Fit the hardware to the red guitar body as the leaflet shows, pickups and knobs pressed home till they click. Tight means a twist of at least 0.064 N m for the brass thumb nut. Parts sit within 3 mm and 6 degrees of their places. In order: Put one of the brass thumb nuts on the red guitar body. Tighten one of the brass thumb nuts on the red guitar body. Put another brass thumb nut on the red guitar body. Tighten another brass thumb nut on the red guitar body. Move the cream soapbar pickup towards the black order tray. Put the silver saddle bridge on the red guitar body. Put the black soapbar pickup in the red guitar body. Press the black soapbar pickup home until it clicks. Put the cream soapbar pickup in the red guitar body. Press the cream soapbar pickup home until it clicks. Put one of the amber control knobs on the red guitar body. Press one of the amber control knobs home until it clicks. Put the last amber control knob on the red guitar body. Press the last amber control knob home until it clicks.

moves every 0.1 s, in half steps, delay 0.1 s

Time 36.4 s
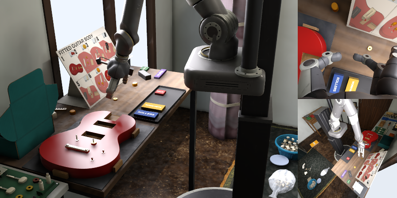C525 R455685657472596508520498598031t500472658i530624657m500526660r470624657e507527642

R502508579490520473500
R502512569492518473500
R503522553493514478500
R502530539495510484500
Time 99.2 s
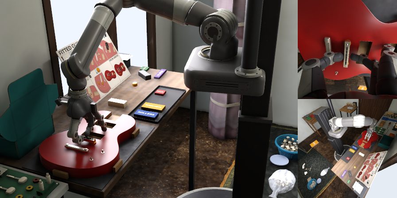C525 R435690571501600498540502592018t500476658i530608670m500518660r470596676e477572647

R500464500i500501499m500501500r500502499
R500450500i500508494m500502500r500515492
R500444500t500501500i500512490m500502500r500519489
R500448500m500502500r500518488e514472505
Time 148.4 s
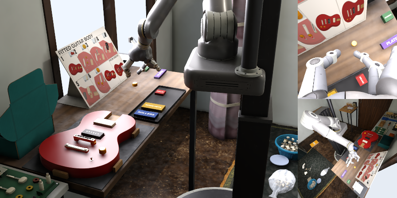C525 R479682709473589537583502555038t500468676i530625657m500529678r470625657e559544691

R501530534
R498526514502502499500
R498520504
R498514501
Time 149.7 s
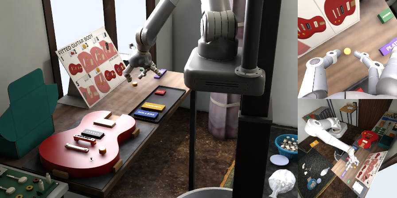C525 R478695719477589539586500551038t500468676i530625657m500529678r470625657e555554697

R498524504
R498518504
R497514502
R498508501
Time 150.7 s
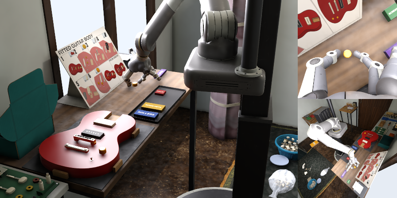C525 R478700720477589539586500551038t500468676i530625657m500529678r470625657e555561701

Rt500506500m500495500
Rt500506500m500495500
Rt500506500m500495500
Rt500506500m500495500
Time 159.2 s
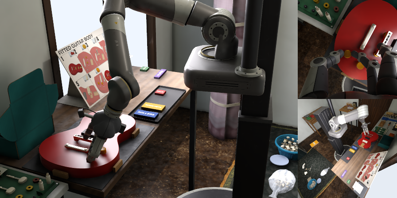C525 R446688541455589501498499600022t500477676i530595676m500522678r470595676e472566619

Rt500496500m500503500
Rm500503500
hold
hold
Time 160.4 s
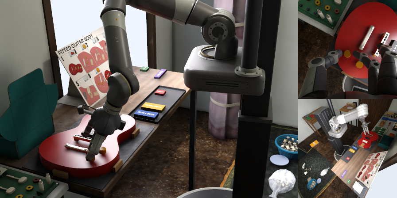C525 R446684541455589499498500600031t500472676i530595676m500526678r470595676e473564620

R500494533i500520488r500521487e507494532
R500506533i500518488r500518487e503504530
R501514522i500512491e499508518
R502518509i500508493r500508493
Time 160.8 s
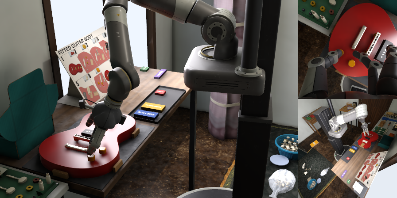C525 R446683548455589499498500600032t500472676i530618662m500526678r470618663e475561627

R500520500r500505496
R500524503t500499500i500502498
R501528504i500505496
R499530506t500497501i500505496
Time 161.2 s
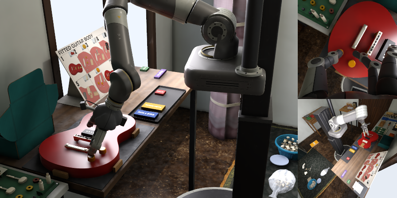C525 R447685548454589498498502600030t500473675i530620661m500527678r470624657e474563627

R499530506
R500530507t500496503
Rt500495503
Rt500495504
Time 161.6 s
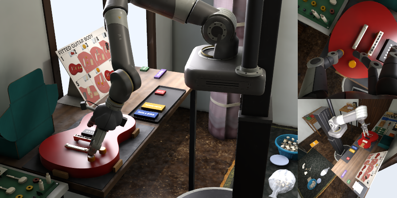C525 R447685548453588496498503600029t500474674i530623658m500527678r470624657e474564628

R500528507508502497500t500491504m500503500
R500522507t500481504m500511500
R499512506t500469503m500519500
R500498503t500467502i500502498r500500499e500496490
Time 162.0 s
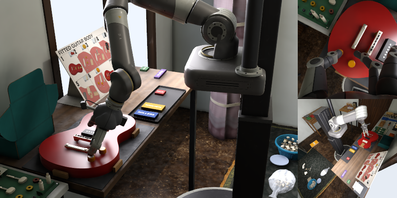C525 R447685549454589497499503600039t500470675i530623658m500533678r470624657e474563629

R499480496t500467501
R498460497t500490499r500501499
R500446500t500506499m500501500
R502438503t500511499e524452509
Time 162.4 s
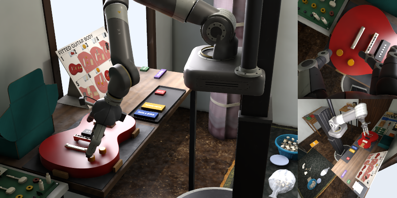C525 R447679549455589499499501600081t500441676i530623659m500545678r470625657e476559628

R504428502t500509500e532448516
R518420511e543438520
R538416521t500503500e555428526
R548426527e559432528
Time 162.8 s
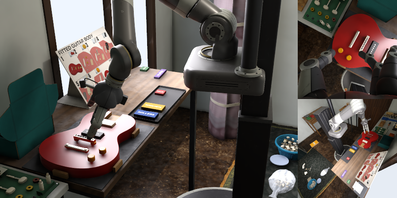C525 R450663550454589499499500600071t500451676i530623659m500545678r470625657e483547631

R552440529e556442528
R546456525
R536466521
R522480513
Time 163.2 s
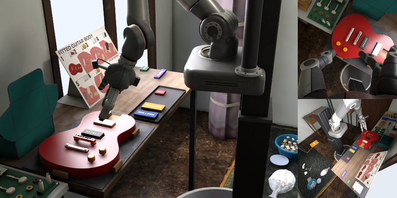C525 R460650556454589499499500600070t500452676i530623659m500545678r470625657e496534637

hold
hold
hold
hold
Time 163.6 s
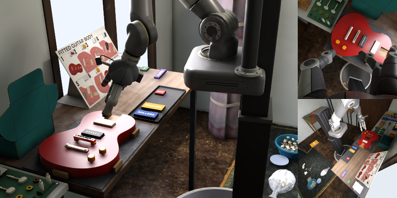C525 R462648557455589499499500600070t500452676i530623659m500545678r470625657e499531639

R501500502
hold
hold
hold
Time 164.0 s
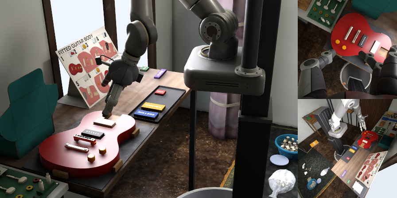C525 R462648557455589499499500600070t500452676i530623659m500545678r470625657e499531639

hold
hold
hold
hold
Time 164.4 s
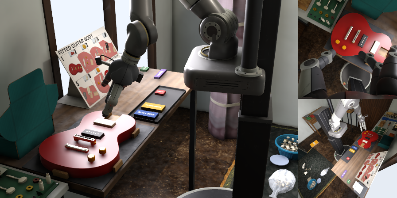C525 R462648557455589499499500600070t500452676i530623659m500545678r470625657e499531639

done
